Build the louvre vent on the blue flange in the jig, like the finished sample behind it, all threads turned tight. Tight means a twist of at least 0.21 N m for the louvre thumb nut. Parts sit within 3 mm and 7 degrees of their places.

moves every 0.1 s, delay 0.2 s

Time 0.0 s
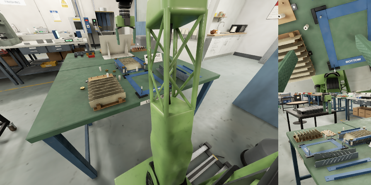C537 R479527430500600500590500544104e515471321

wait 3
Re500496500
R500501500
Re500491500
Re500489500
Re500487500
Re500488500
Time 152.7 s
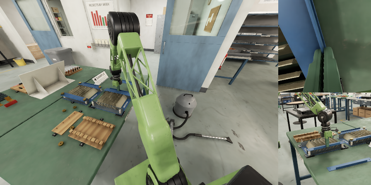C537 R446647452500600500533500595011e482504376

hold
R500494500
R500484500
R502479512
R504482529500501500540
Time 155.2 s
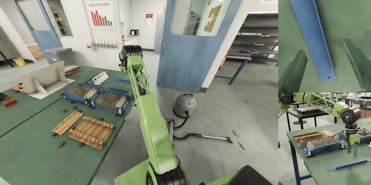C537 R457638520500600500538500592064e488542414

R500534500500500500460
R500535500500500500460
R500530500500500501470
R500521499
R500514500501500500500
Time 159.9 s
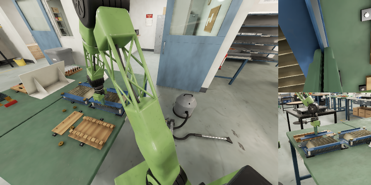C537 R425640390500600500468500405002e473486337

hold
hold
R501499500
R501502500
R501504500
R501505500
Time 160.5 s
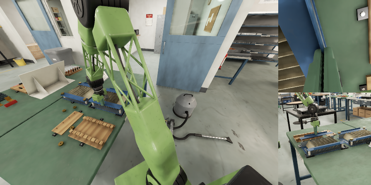C537 R425640390500600500468500405002e473486338

R501504500
R500504500
R500504500
R500505500
R500505501
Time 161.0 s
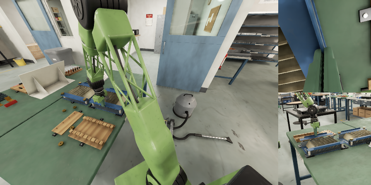C537 R425643390500600500468500405002e472487339

R500505500
R500504500
R500503500
R500502500
hold
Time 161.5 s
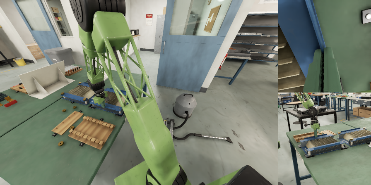C537 R425646390500600500468500405002e470488341

hold
R500499500500500500510
R500500500500500500507
hold
hold
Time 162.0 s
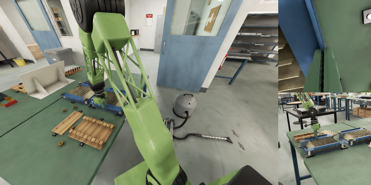C537 R425647390500600500468500405010e470489341

hold
R500494500
R500485500
R500481500
R500483500
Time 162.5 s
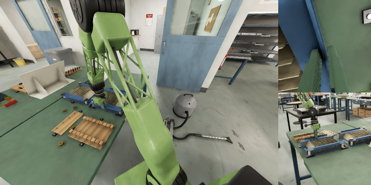C537 R425645390500600500468500405013e472487340

R500489500
hold
hold
hold
hold
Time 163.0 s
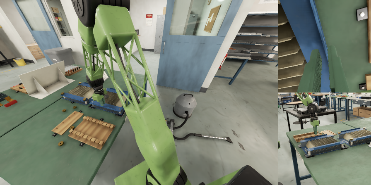C537 R425639390500600500468500405013e474485337

B499501501
B493507506
B483516516
B473527527
B466536535
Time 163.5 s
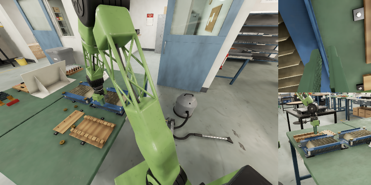C537 R425639390500600500468500405013e475485338

B462542540
B462545542
B464544540
B469539535
B478532527
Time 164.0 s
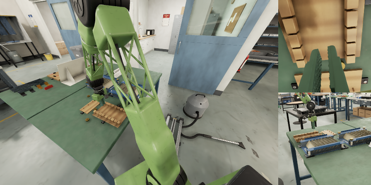C537 R425639390500600500468500405013e474485337

B487521518
B494508508
hold
hold
hold
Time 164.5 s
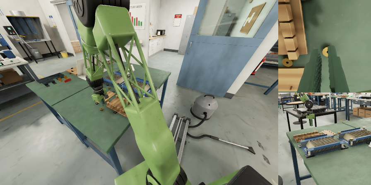C537 R425639390500600500468500405013e474485337

hold
hold
R499500500500492500527
R497500500500482500500
R495500500500473500500
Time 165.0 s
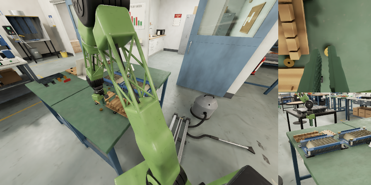C537 R425639390500600500472500404017e474485337

R495500500500466500500
R494500500500462500500
R494500500500461500500
R493500500500461500500
R494500499500461500500
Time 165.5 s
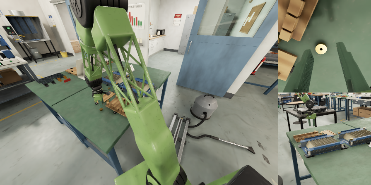C537 R422639390500600500533500406040e472486337

R494500499500461500500
R494500500500461500500
R494500500500461500500
R494500500499461500500
R494500500499462500500
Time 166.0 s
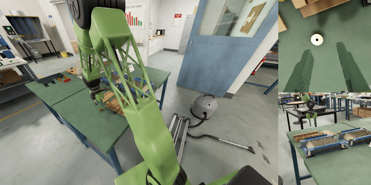C537 R419639390500600501588500452040e471486337

R495500500500466500500
R496500499500474501500
R497500500500483501500
R499501501500491500500
R500500500
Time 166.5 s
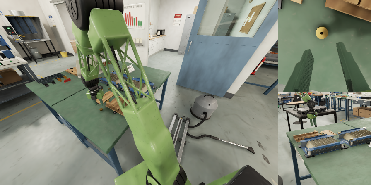C537 R417639389499600500600501503040e470487337

hold
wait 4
R501500501
hold
hold
hold
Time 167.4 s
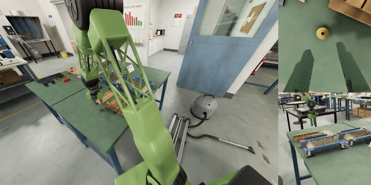C537 R417639390500600500600500508040e469487337

R499509502500500500497
R499519504
R498529506
R498531506
R499528504
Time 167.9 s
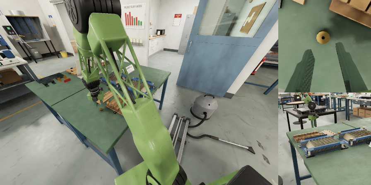C537 R416646391500600500600500508037e465491342

R500520502
R500514500
R500511500
R500506500
hold
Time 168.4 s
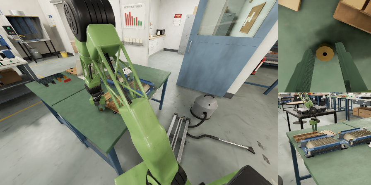C537 R416657392500600500600500508037e460496348

hold
R500500500500500500463
hold
hold
hold
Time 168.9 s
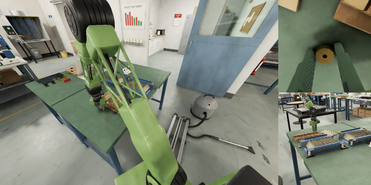C537 R416657392500600500600500508028e460497348

hold
hold
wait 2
R500485500
R502469500500499500500
R509459502500493500500
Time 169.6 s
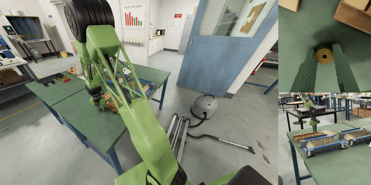C537 R416657392500600500600500508026e461495347

R515460507500486500500
R526471512500477500500
R534485514500470500500
R537495517500467499500
R538498516500467499500
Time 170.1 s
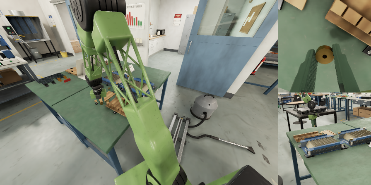C537 R425639396499600500594501534026e475486341

R538500516500466500500
R538500516500466500500
R538500516501466499500
R538500516501466499500
R538500516500466500500
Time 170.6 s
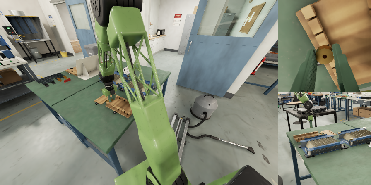C537 R443638404499600500561501579026e484485344

R538500517500467500500
R538500517500467500500
R538500516500466499500
R538500516500466499500
R538500516500466500500
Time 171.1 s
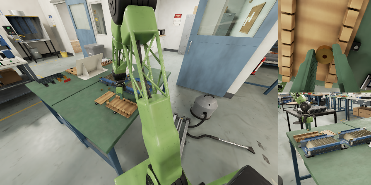C537 R466638413499600500497500600026e497484349

R538500516500466500500
R538500516501466500500
R537500516501466499500
R538499516500466499500
R537500517500466500500
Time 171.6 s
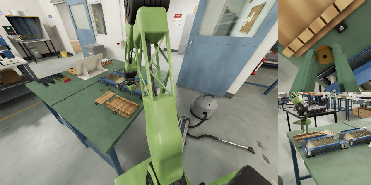C537 R486638422499600500438500578026e508484354

R538500516500467500500
R537501516500467500500
R534501514500470500500
R525503511500478500500
R515503506501486499500
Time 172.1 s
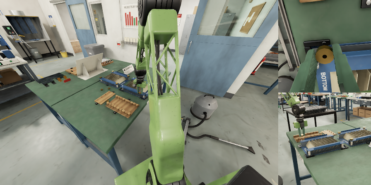C537 R505638430500600500406500533026e517485358

R506503503
hold
R500500500500500500500
hold
hold
